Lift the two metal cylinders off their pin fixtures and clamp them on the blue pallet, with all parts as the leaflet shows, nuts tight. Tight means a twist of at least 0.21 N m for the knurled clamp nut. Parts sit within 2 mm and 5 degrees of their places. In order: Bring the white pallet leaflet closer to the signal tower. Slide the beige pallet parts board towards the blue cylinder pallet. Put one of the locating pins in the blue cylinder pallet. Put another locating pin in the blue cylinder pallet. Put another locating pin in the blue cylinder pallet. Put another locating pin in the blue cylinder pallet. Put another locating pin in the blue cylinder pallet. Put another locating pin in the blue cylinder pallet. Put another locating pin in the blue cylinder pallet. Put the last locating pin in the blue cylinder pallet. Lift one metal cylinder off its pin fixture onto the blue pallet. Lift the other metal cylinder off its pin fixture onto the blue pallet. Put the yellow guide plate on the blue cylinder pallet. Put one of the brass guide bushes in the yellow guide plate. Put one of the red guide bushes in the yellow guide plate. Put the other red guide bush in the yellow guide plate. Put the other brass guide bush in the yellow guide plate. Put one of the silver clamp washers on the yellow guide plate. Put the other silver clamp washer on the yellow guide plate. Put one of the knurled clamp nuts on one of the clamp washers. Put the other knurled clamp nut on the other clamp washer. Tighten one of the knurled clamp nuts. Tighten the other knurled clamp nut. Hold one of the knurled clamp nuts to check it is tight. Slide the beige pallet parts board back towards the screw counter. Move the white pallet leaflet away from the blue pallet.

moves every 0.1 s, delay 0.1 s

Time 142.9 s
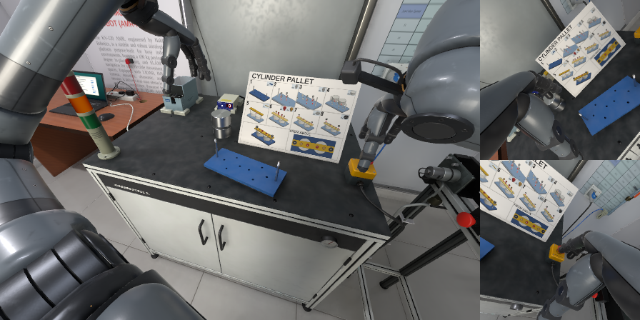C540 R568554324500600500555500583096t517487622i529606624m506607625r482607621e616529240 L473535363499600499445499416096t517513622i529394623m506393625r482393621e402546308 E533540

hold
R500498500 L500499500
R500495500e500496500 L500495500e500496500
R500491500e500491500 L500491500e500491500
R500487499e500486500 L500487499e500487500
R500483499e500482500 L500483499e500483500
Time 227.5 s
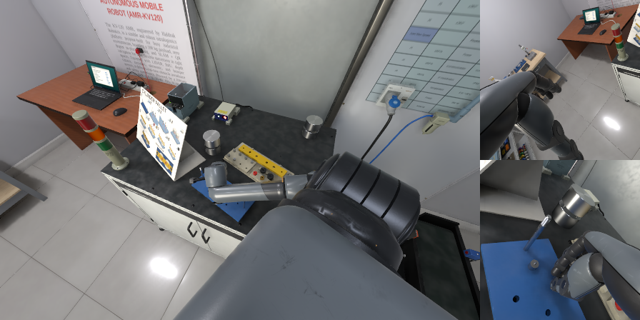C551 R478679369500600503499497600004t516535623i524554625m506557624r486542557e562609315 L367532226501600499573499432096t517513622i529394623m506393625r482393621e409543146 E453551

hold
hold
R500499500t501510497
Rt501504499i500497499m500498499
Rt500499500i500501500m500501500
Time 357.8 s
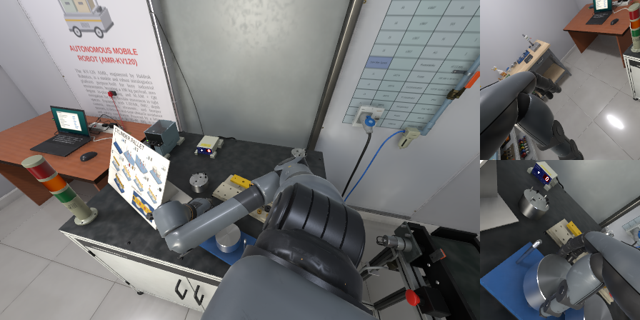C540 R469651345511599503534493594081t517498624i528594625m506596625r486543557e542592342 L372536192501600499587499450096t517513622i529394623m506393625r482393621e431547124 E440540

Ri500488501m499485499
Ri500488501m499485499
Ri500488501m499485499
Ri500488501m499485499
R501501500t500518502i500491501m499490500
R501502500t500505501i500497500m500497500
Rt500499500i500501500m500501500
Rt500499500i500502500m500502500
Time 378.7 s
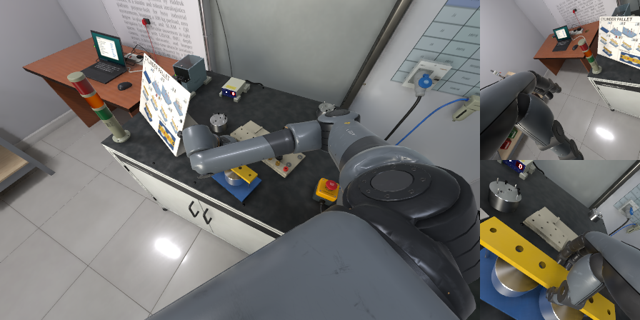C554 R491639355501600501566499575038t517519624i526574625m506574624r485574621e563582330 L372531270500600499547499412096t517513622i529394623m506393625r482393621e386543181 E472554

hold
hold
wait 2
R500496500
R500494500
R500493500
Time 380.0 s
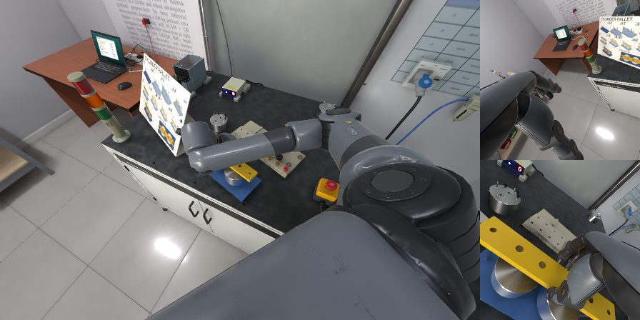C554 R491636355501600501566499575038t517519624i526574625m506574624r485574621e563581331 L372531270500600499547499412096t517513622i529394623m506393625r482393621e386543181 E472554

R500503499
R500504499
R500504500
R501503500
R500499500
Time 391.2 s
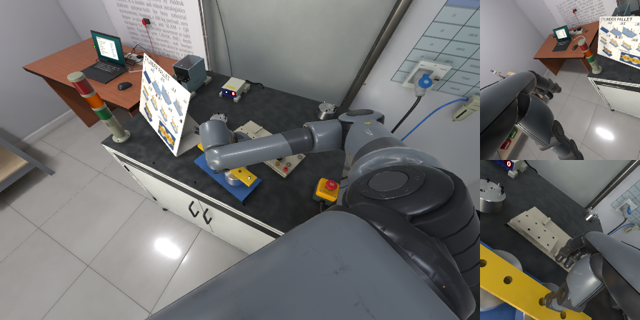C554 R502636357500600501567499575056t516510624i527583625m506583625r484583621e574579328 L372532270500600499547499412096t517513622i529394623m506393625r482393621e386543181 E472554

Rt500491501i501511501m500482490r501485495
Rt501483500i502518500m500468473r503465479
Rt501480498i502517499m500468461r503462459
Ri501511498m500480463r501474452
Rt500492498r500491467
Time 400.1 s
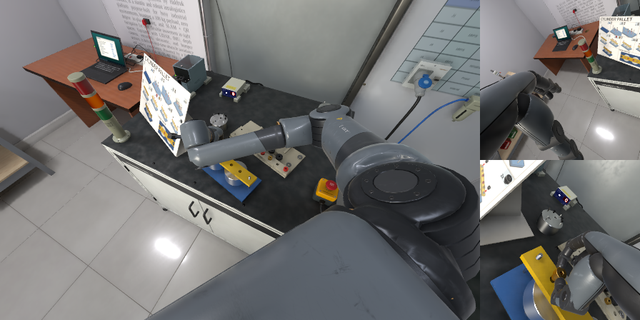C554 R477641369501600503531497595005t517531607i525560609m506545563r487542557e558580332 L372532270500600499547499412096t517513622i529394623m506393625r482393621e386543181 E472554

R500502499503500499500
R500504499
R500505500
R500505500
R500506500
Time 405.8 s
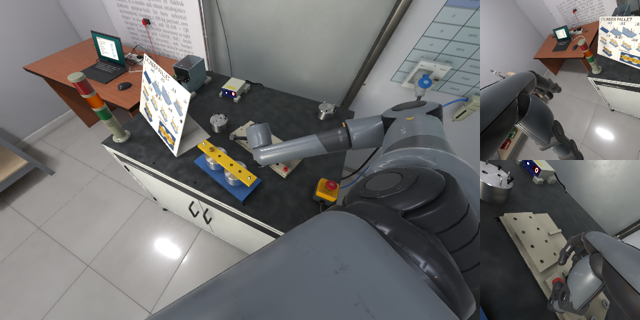C554 R526652377502600502532497595015t518524607i526568608m506544575r487540567e594568320 L372532270500600499547499412096t517513622i529394623m506393625r482393621e386543181 E472554

R509512502
R503508501
hold
hold
hold
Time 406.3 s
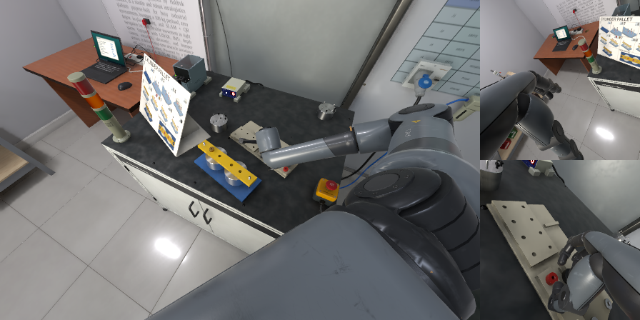C554 R532657378501600503531497595015t518524607i526568608m506544575r487540567e596568318 L372532270500600499547499412096t517513622i529394623m506393625r482393621e386543181 E472554

R500501500
R499503500e498499502
R499505500
R499506500
R500506500
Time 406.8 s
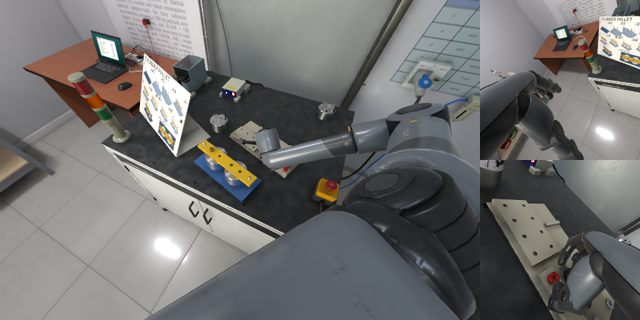C554 R531659379501600503531497595015t518524607i526568608m506544575r487540567e595569319 L372532270500600499547499412096t517513622i529394623m506393625r482393621e386543181 E472554

R500506500
R501506500
R500506500
R500505500
R500505500
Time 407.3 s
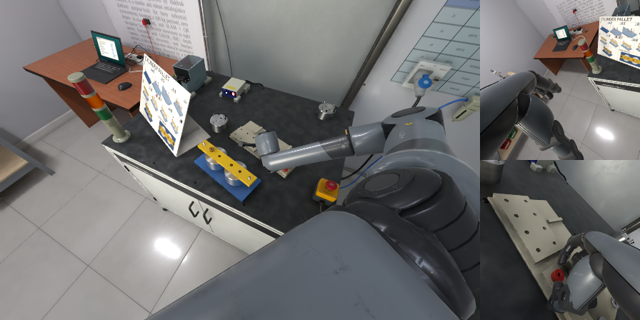C554 R531662379501600503531497595015t518524607i526568608m506544575r487540567e594571319 L372532270500600499547499412096t517513622i529394623m506393625r482393621e386543181 E472554

R500505500
hold
hold
Rt500500501
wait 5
Rt500505500i500496500
hold
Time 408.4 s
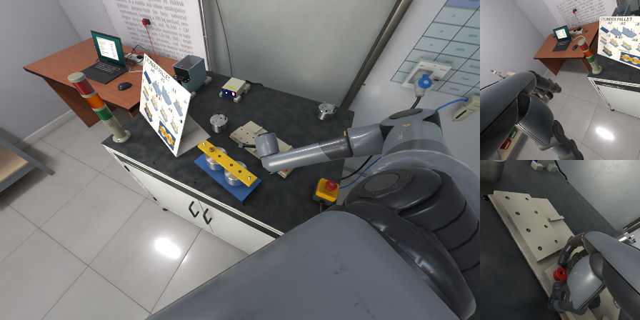C554 R531664379501600503531497595015t518525608i526568608m506544575r487540567e594572319 L372532270500600499547499412096t517513622i529394623m506393625r482393621e386543181 E472554

Ri500496500
Ri500496500
Ri500496500
Rt500502500i500496500
Rt500499500i500499500
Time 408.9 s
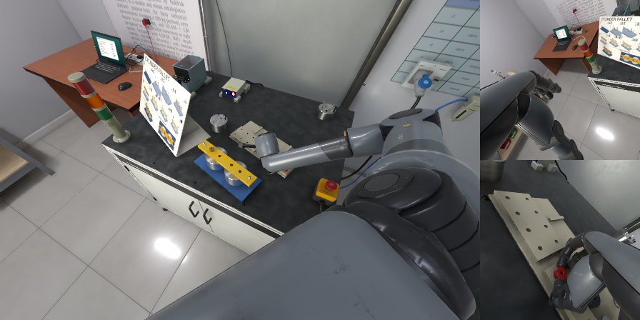C554 R531664379501600503531497595008t518529608i525563609m506544575r487540567e594572319 L372532270500600499547499412096t517513622i529394623m506393625r482393621e386543181 E472554

Rt500503498i500497498m500500498r500500499
Rt501507497i500494496m500500497r500500497
R500501500t501509497i499492496
R500501500m500500497r500500497
R500502500t501508497i499491496m500500497r500500497
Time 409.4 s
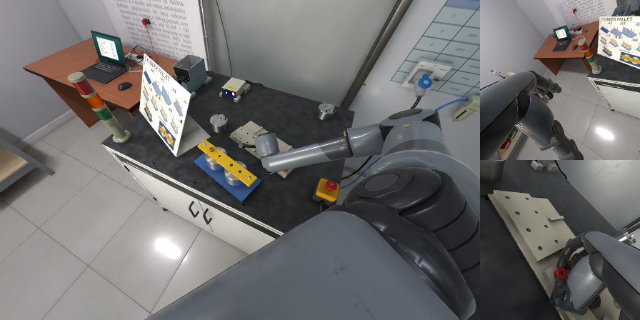C554 R531664379501600503531497595006t517530607i525561608m506544572r487540564e594572319 L372532270500600499547499412096t517513622i529394623m506393625r482393621e386543181 E472554

Rt501509497m500500497r500500497
Rm500500497r500500497
Rm500500497r500500497
hold
Rm500500497r500501498
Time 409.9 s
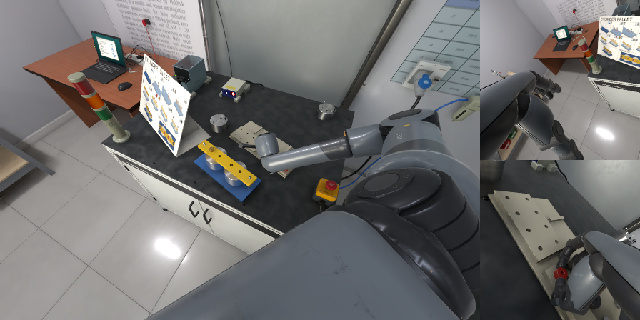C554 R531664379501600503531497595005t517531606i525561608m506544568r487540560e594572319 L372532270500600499547499412096t517513622i529394623m506393625r482393621e386543181 E472554

hold
hold
R500495500m500501498r500501499
R500490499
R497482499
R492477497500499500500
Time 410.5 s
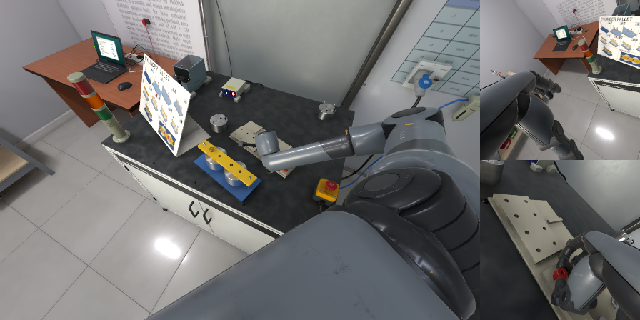C554 R531661378501600503532497595006t517531607i525561608m506545563r487542557e594571318 L372532270500600499547499412096t517513622i529394623m506393625r482393621e386543181 E472554

R479474492
R466476487500498500500
R458478484500497500500e482506512
R456480483e479508513
R456481483500498500500e476511513
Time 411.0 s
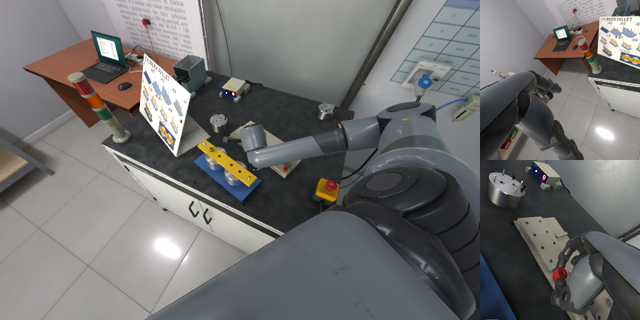C554 R516649373501600503528497596005t516531607i525561608m506545563r487542557e591570322 L372532270500600499547499412096t517513622i529394623m506393625r482393621e386543181 E472554

R456482483500497500500e473513512
R457484483500497500500e471512512
R458485483500498500500e469511511
R464489486500498500500
R471494489500498500500
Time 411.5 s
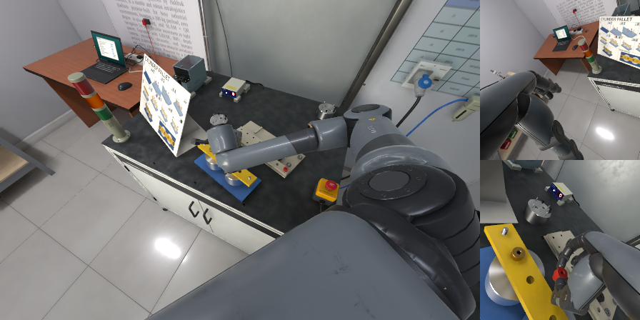C554 R494641364501600503525497597005t516531607i525561608m506545563r487542557e577576328 L372532270500600499547499412096t517513622i529394623m506393625r482393621e386543181 E472554

R482502493
R491506496
R497505498
Rt503508498i499490495r500501499
hold
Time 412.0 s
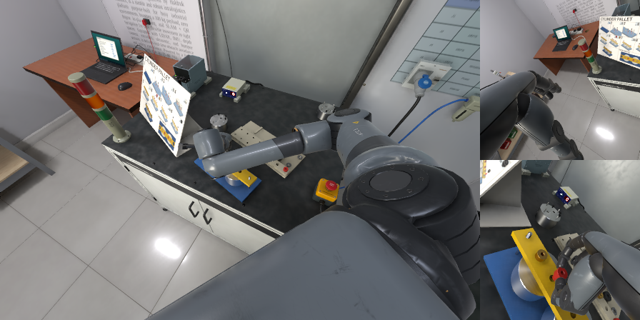C554 R485641361501600503523497597005t516531607i525561608m506545563r487542557e569580329 L372532270500600499547499412096t517513622i529394623m506393625r482393621e386544181 E472554

hold
hold
R500500500503500501500
R499500500505500501500
R499502500504500500500
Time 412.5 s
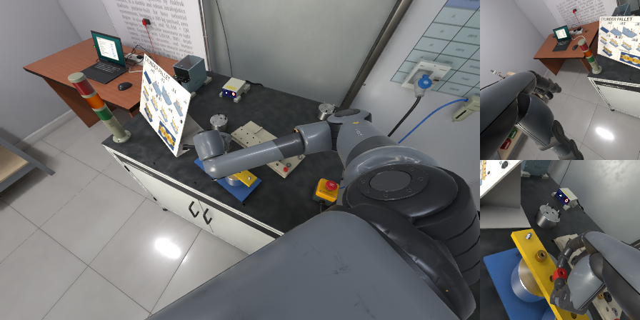C554 R485641361501600505523495597006t518530607i525560609m506545563r486543556e569580329 L372532270500600499547499412096t517513622i529394623m506393625r482393621e386544181 E472554

R500504500
R500504500
R500504500
R500504500
R500505500
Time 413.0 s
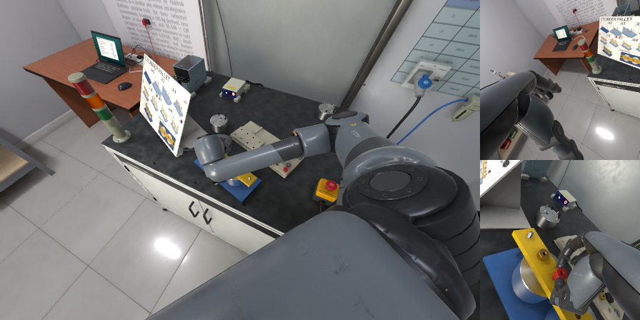C554 R485643361501600508523492597006t518530607i525560609m506545563r486543556e568582329 L372532270500600499547499412096t517513622i529394623m506393625r482393621e386544181 E472554

R500505500
R500505500
R500505500
R500504500
hold
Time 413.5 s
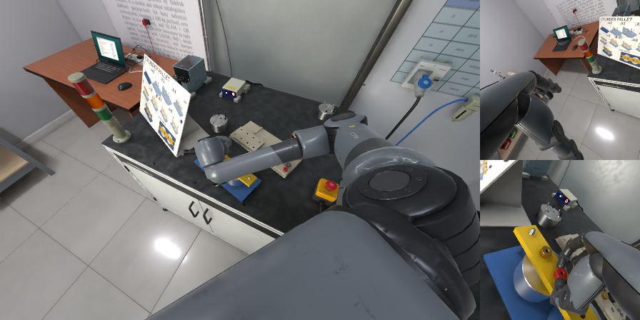C554 R485645361501600508523492597006t517531607i525560609m506545563r486543556e568583329 L372532270500600499547499412096t517513622i529394623m506393625r482393621e386544181 E472554

R500500500
hold
hold
hold
hold
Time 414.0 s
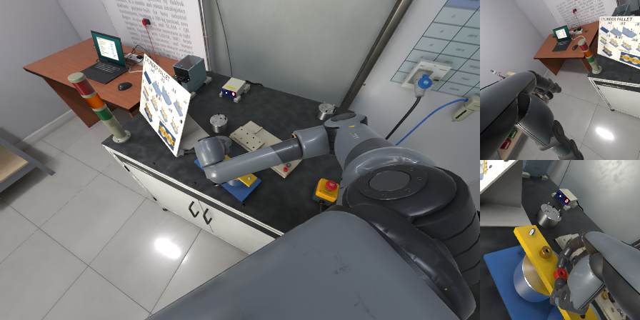C554 R485645361501600508523492597006t517530607i525560609m506545563r486543556e568583328 L372532270500600499547499412096t517513622i529394623m506393625r482393621e386544181 E472554

hold
R500500500t501506498i499493496
R500499500t501502500i500497499
Rt500499500i500501500
R500498500t500499500
R500494500t500498500i500502500
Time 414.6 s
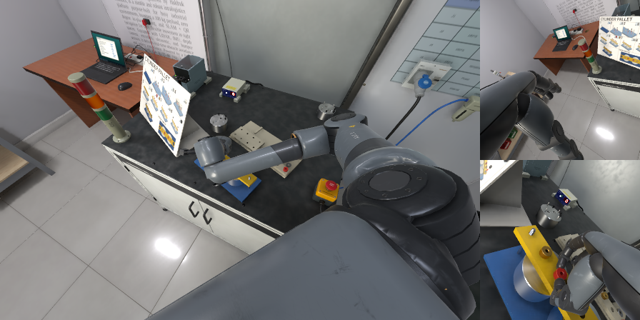C554 R485645361501600508523492597007t517530608i525560609m506545563r486543556e568583328 L372532270500600499547499412096t517513622i529394623m506393625r482393621e386544181 E472554

R502489500t500498500i500502500
R509485500t500494500i500506500m500500502r500499502
R518485499t500496500m500499505r500499505
R534494498499500500500t500498500m500500506r500499505
R547503497m500500506r500499505e543481488
